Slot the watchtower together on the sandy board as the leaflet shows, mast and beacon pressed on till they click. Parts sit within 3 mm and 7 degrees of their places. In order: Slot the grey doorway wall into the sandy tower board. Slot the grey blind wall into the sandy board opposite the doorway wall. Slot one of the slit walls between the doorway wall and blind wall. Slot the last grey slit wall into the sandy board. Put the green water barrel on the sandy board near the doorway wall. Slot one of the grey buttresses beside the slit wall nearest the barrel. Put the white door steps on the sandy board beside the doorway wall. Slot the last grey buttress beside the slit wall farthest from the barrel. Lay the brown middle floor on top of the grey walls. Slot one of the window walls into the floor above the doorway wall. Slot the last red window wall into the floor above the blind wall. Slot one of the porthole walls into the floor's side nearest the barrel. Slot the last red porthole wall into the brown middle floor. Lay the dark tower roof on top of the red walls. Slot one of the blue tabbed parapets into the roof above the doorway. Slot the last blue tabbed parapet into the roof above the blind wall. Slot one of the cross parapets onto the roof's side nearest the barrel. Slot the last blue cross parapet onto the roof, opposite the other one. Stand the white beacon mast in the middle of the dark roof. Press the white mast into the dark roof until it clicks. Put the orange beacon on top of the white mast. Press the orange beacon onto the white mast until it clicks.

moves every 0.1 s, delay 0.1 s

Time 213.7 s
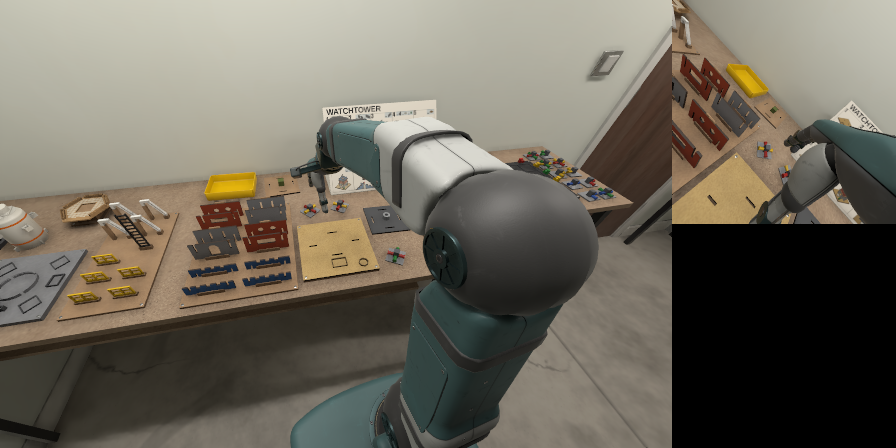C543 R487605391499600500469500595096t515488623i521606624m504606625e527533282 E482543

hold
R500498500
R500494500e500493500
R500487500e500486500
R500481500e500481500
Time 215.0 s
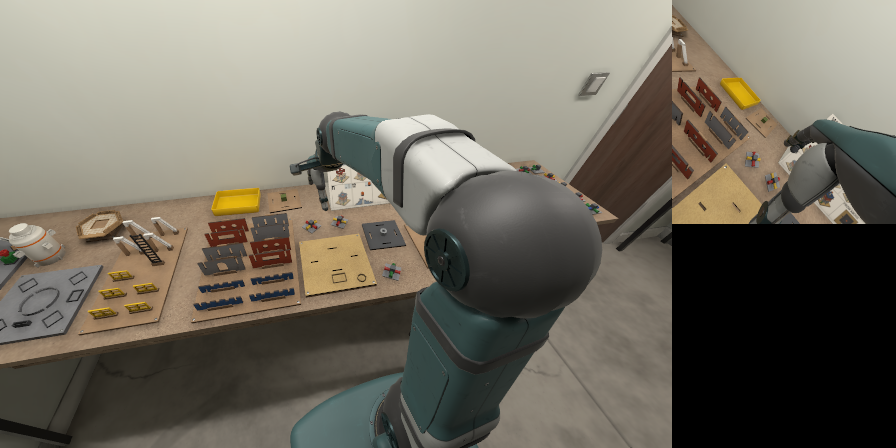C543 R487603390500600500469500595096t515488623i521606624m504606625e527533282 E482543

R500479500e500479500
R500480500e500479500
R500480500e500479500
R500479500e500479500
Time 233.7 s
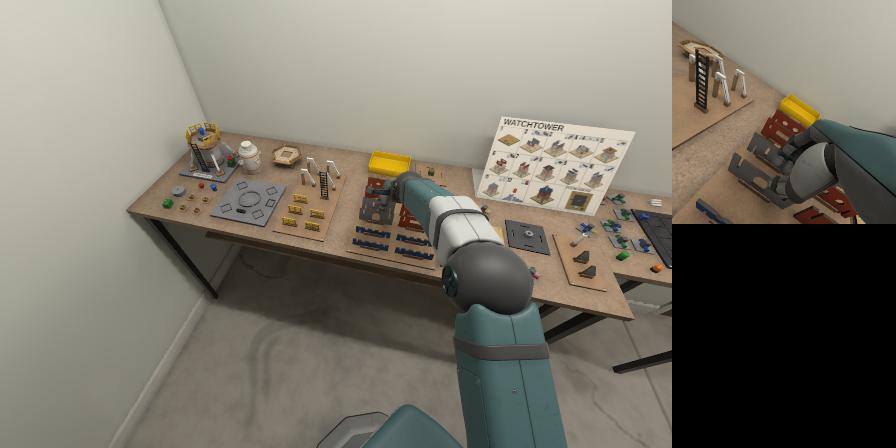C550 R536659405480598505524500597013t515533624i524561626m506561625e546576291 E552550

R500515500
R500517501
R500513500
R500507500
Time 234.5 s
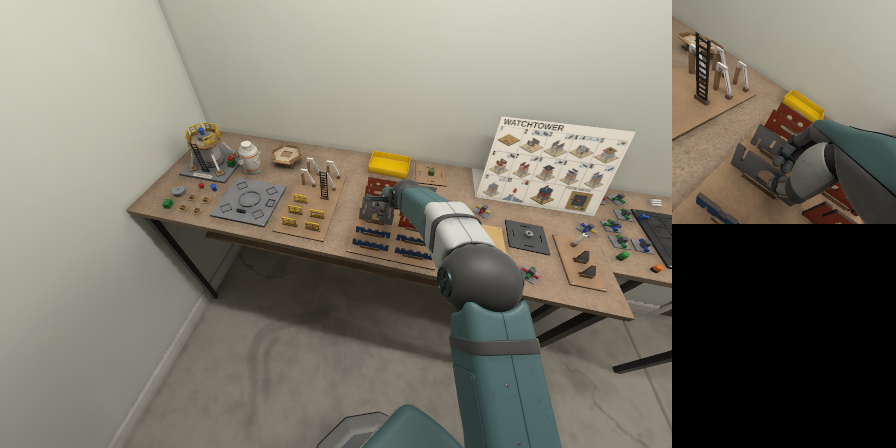C550 R536666405479598505524500597013t515533624i524561626m506561625e546579293 E552550

Rt500504500i500494499m500495500
Rt500504500i500494499m500495500
Rt500504500i500495500m500495500
Rt500500501i500499500m500495500
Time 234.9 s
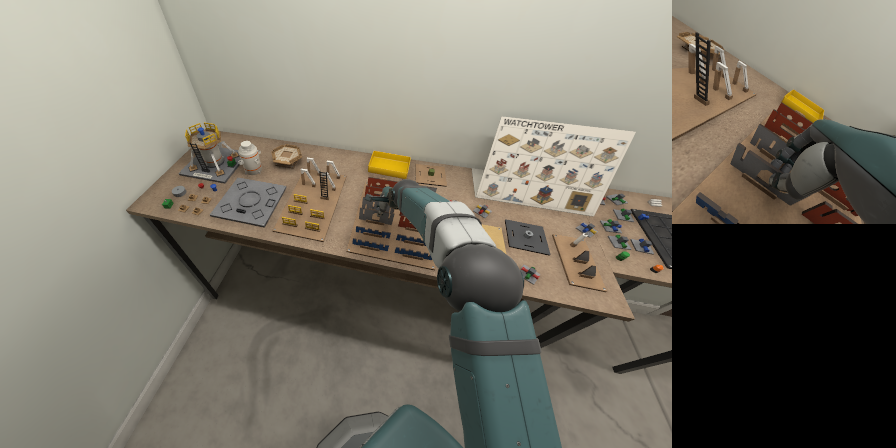C550 R536666405479598505524500597002t515537625i524553626m507554626e546579293 E552550

Rt501509497i499497498m500497498
Rt504527487i497488494m499489493
Rt506542475i495481490m498483488
Rt507543472i494478488m497480487
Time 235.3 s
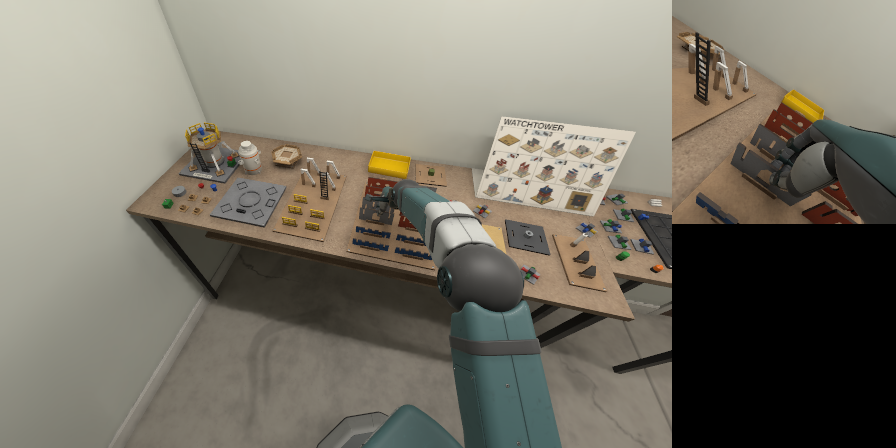C550 R536666405479598505524500597000t515540624i524553625m507553625e546579293 E552550

Ri493477488m497479487
hold
hold
R500491499
R500482499
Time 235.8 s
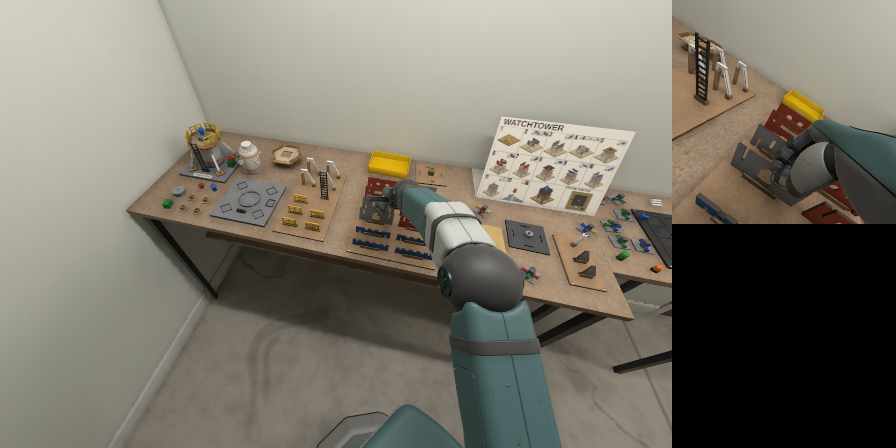C550 R536666405479598505524500597000t515541623i525553625m506553625e546578292 E552550

R499475498
R498473496
R494481486500499500500
R489492475500498500500
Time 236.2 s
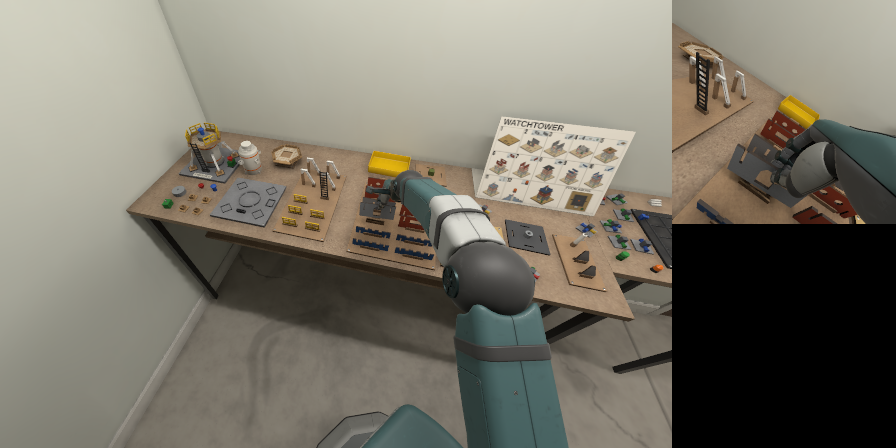C550 R536656403479598505524500597000t515541623i525553625m506553625e546571289 E552550

R485496464500497500500
R482497458500497500500
R480496454499497500500
R479495453499496500500
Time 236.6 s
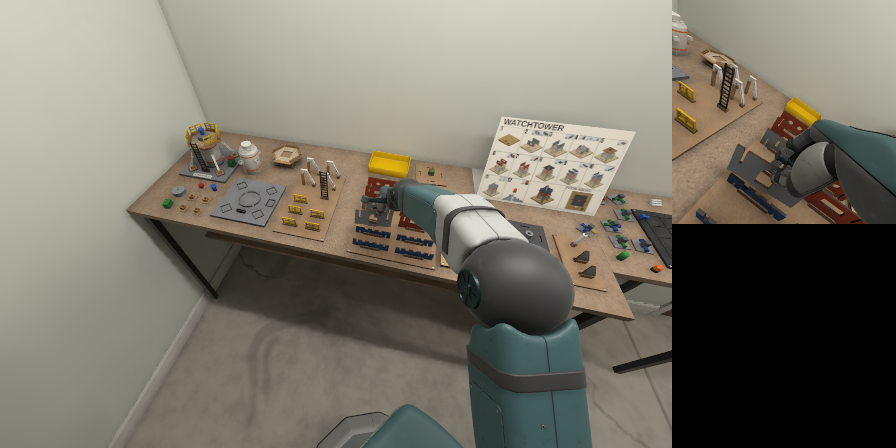C550 R529654387479598505520499598000t515541623i525552625m506553625e543558278 E552550

R479496454499496500500
R479497454499496500500
R479497455499496500500
R478498455499495500500i493476487m498478486
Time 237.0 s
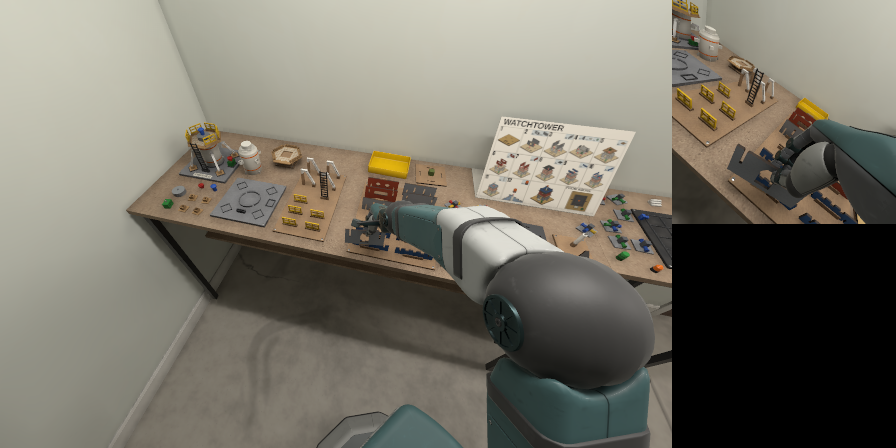C550 R522653370479598503515500599000t515541623i525552625m506553625e541549269 E552550

R478498455499495500500
R480497458499495500500
R484498467499496500500
R489499478500497500500
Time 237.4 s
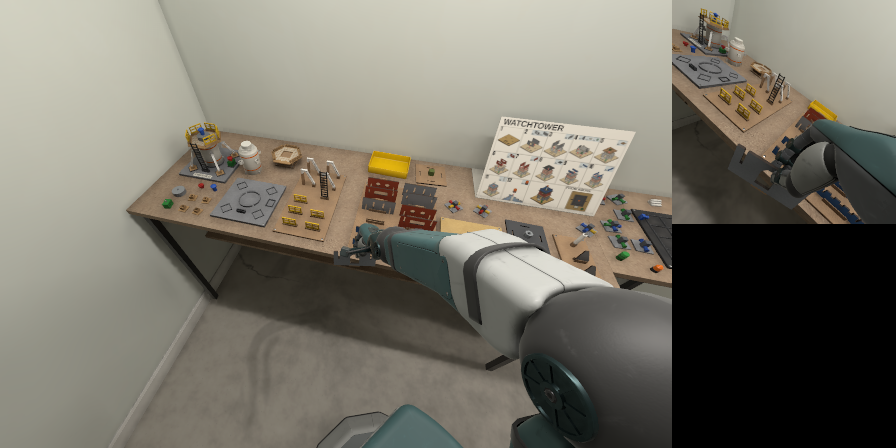C550 R512651349478598501507500600000t515541623i523553625m506553625e539540255 E552550

R494500489
hold
R498500500499500500500
hold
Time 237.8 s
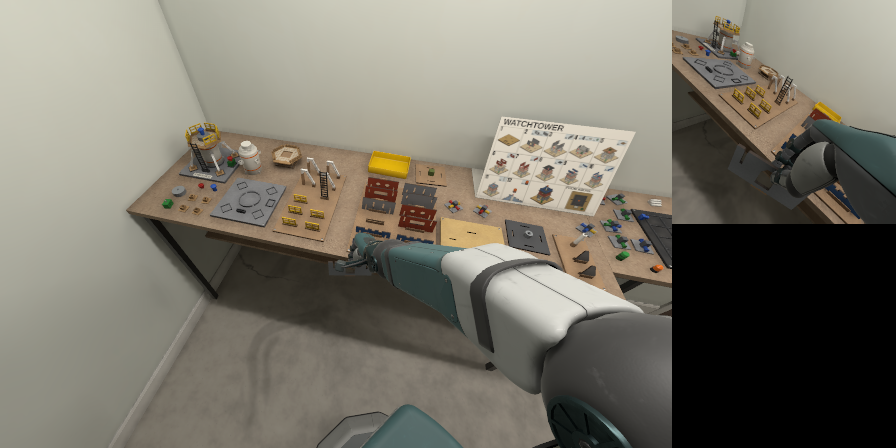C550 R510651345478598501505500600000t515541623i523553625m506553625e539539253 E552550

hold
hold
B506500497
B516500492
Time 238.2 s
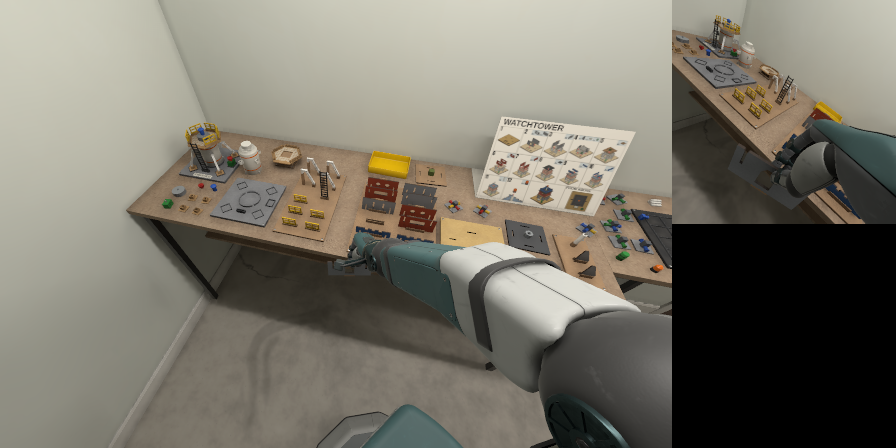C550 R510651345478598500505501600000t515541623i523553625m506553625e539540254 E552550

R502500501 B527500485
B538499479
R501500500t507541474i494475486 B547499474
B555499472
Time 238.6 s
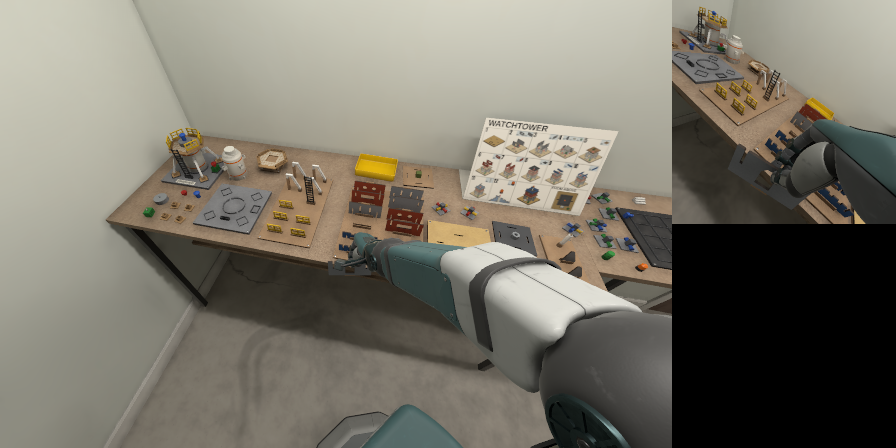C550 R510651345478598500505501600000t515541623i523553625m506553625e540540254 E552550

B560498469
R501500500 B564498466
B566498466
B566498466
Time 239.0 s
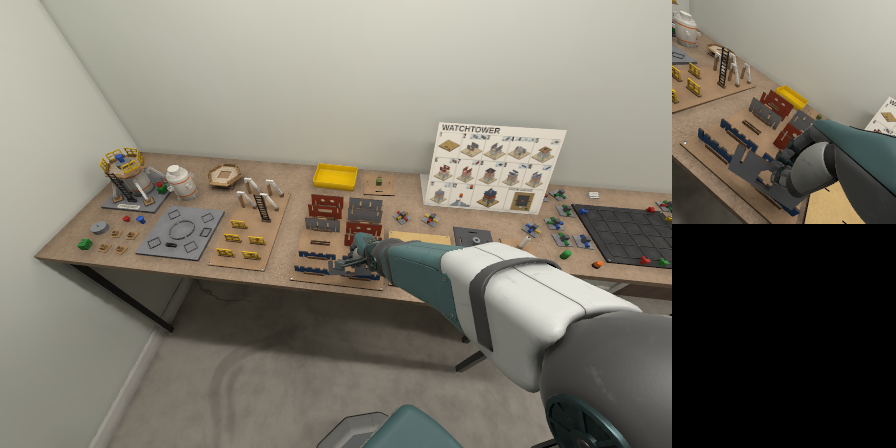C550 R510651345478598500505501600000t515541623i523553625m506553625e543540256 E552550

B564498466
B560498469
B555498472
B546499477
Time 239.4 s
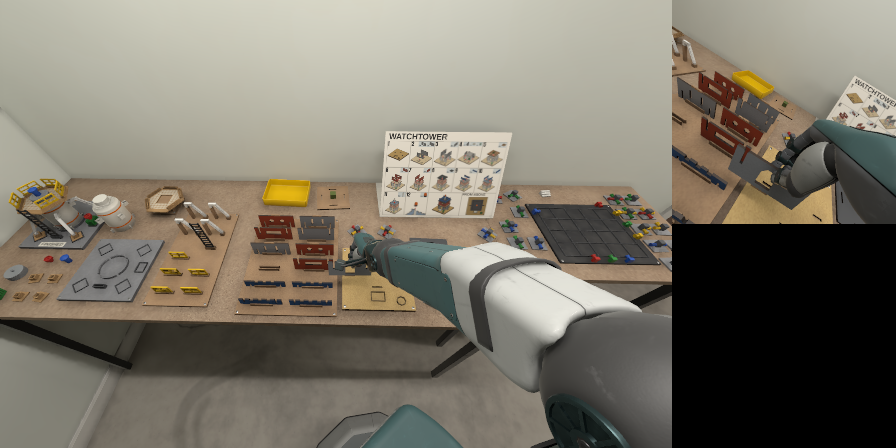C550 R510651345478598500505501600000t515541623i523553625m506553625e539540253 E552550

B537499482
R498499498 B527499486
B516500491
hold
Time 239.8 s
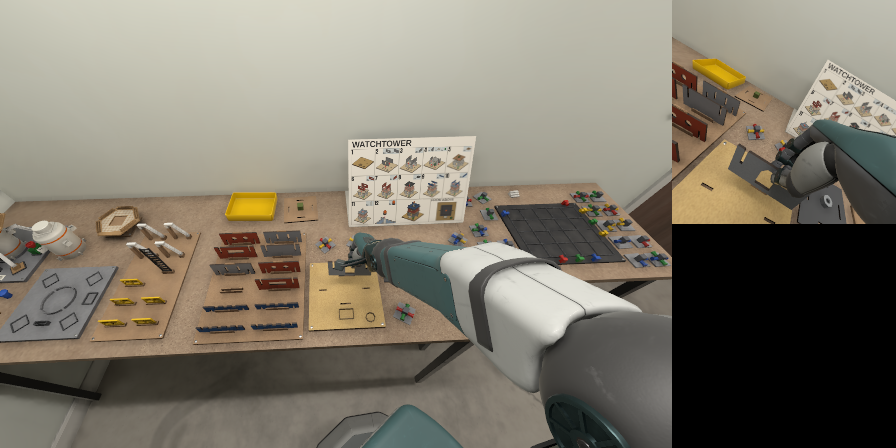C550 R510651344478598500505501600000t515541623i523553625m506553625e539540253 E552550

hold
hold
hold
hold
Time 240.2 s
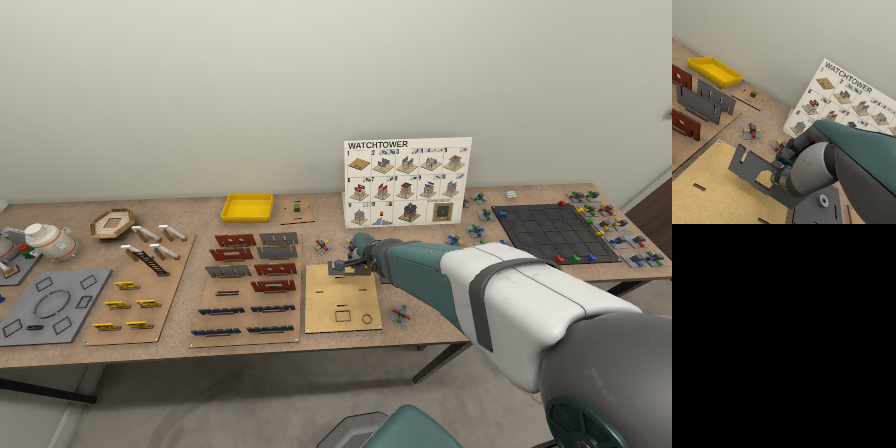C550 R510651344478598500505501600000t515541623i523553625m506553625e539540253 E552550

hold
R496503489502499500500
R493507478504497501500t506540474m498479486
R490510467506496501500
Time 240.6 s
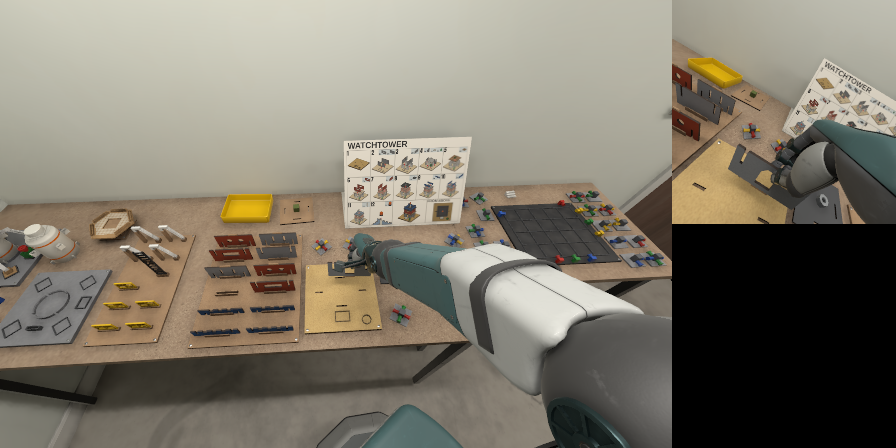C550 R509652341478597502503499600000t515541623i523553625m506553625e539539251 E552550

R488513462506495502500
R489518470505496502500
R493522482503497501500
R496519492
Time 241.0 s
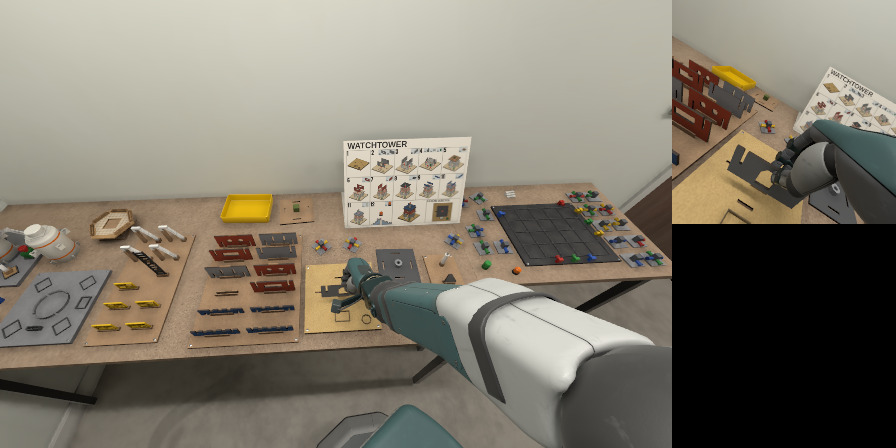C550 R505659329475596508497491600000t515541623i523552625m507553625e537539251 E552550

R498513497
hold
R500502500
hold
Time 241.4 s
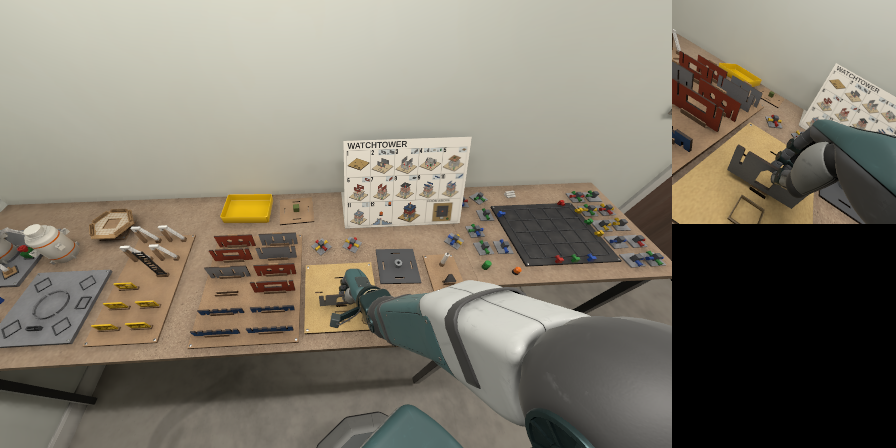C550 R504664327475596508496490599000t515541623i523552625m507553625e536540253 E552550

hold
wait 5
R502501499500501501500
R503503498500503502500
R503503499
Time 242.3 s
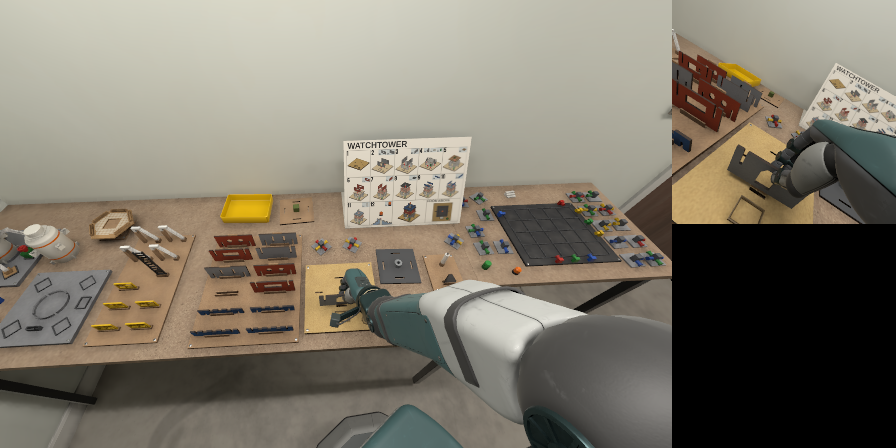C550 R505664327474596509498490599000t515541623i523552625m507553625e536540254 E552550

R501502500
R500502500
R500503500
R500504500
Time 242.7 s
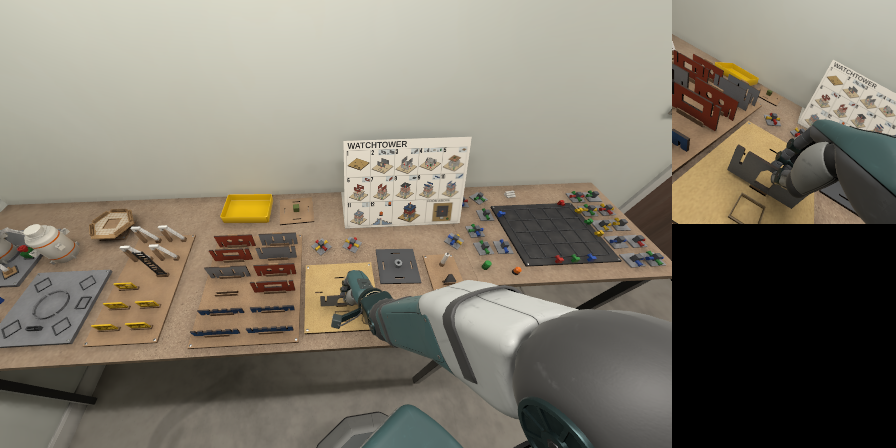C550 R505665327473596509499490600000t515541623i523552625m507553625e536541255 E552550

R500504500
hold
R500502499
hold
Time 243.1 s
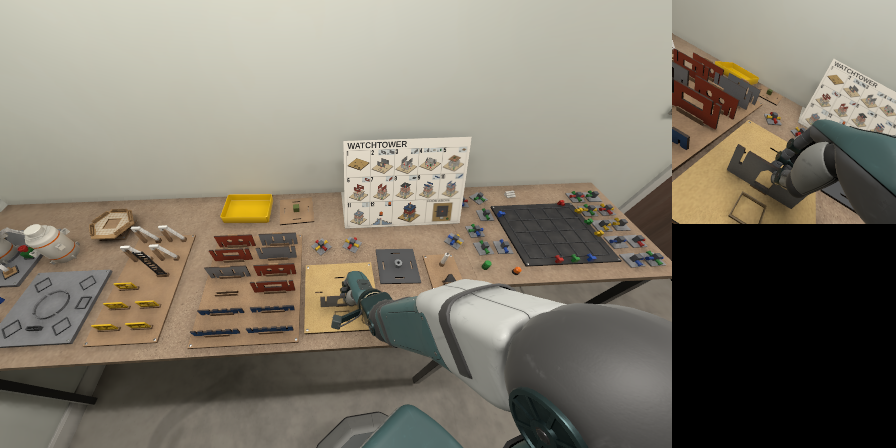C550 R505666327473596509499490600000t515541623i523552625m507553625e535541256 E552550

hold
R500503500
R500504500t507540475i494475485
R500505500
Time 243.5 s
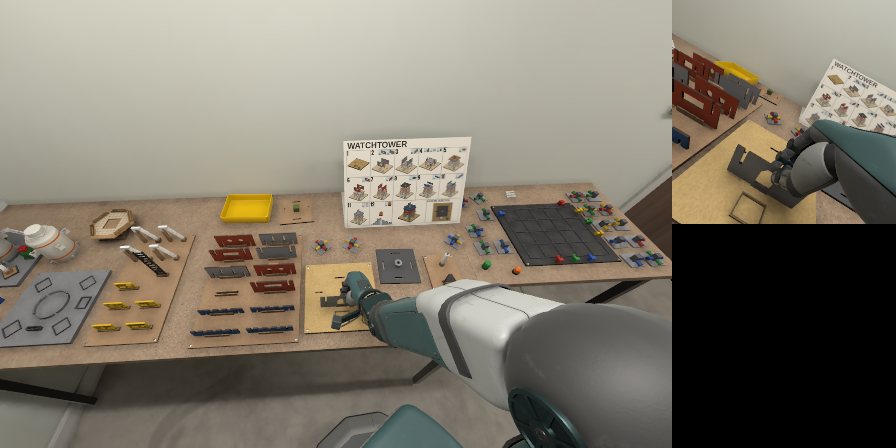C550 R505667327473596509499490600000t515541623i523552625m507553625e535541256 E552550

R500506499
hold
hold
R500505500
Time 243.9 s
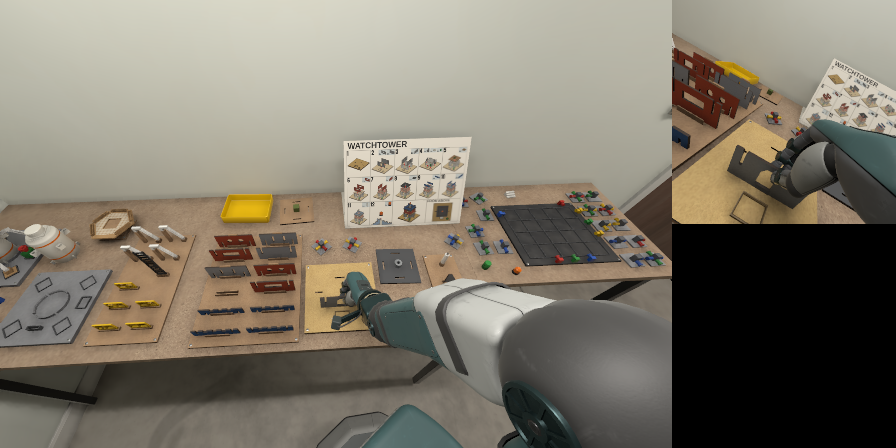C550 R505667327473596509499490599000t515541623i523552625m507553625e535542257 E552550

hold
hold
R500503499
R500502499t504532484i495481490m498484491
Rt501512496i498493497m499494497
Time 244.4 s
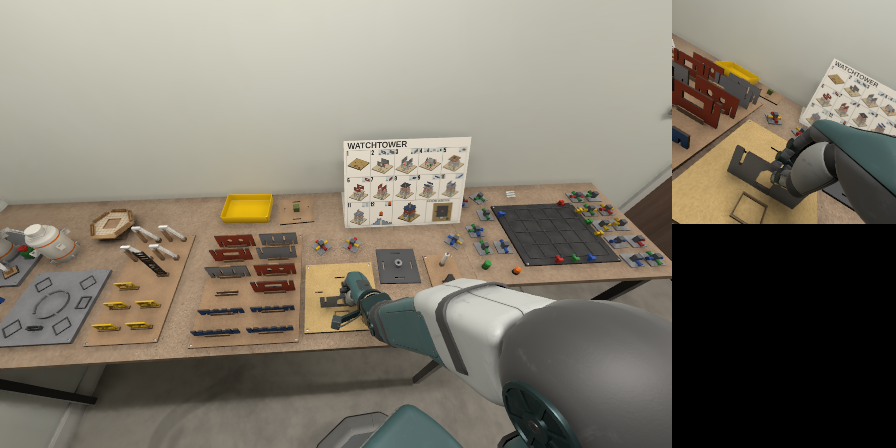C550 R505667327473596509499490600000t515541623i523552625m507553625e535542256 E552550

Rt500499500i500501500m500501500
R500502500t500497500i500503500m500503500
Rt500496500i500505500m500505500
Rt500494500i500508500m500507500
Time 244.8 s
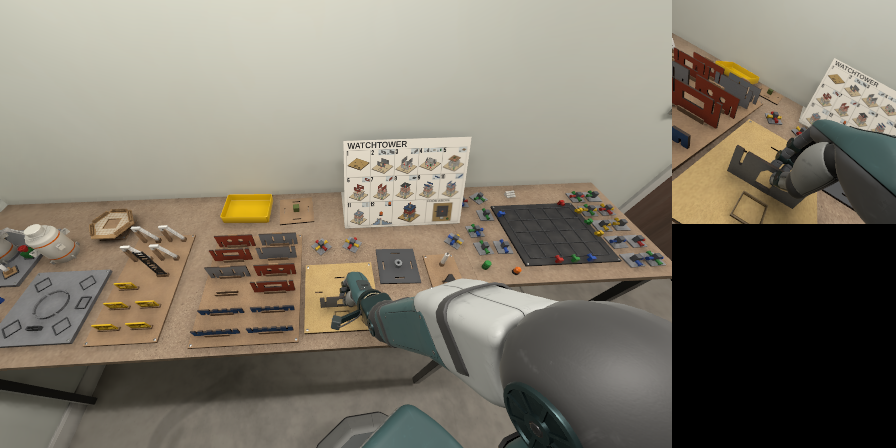C550 R505667327473596509499490600002t515537624i524554625m507555625e535542256 E552550

Rt500494500
Rt500497500i500504500
hold
hold
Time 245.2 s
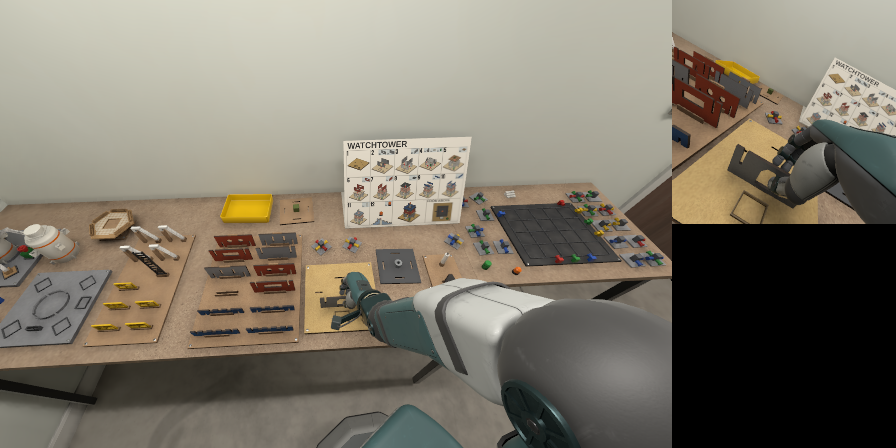C550 R505667327473596509499490600014t515532624i524561625m507562625e535542256 E552550

R501487499
R500476500
R497477504
R491485511499500501500
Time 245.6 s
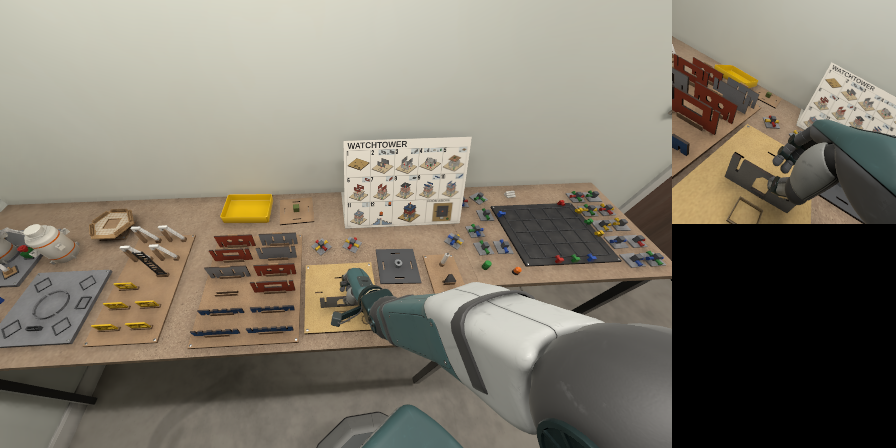C550 R504660328473596509499490600014t515532624i524561625m507562625e537539251 E552550

R483494524498500501500
R476499534498500502500
R472499539498500502500
R470498540498500502500
